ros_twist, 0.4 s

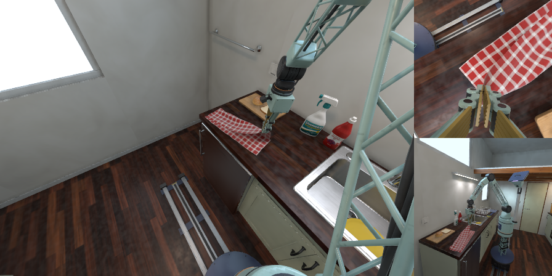R 728 119 307, 1 1 -100, 95 30 1, 2. Base. Head 19 48. Camera 54 235 907, 63 21 -75, 32 -95 0

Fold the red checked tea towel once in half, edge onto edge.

twist: {linear: {x: -0.017, y: -0.057, z: 0.003}, angular: {x: 0.01, y: 0.01, z: 0.17}}
gripper: {position: 0.000}
cmd_vel: {linear: {x: 0.000, y: 0.000}, angular: {z: 0.000}}
head: {pan: 0.00, tilt: 0.00}
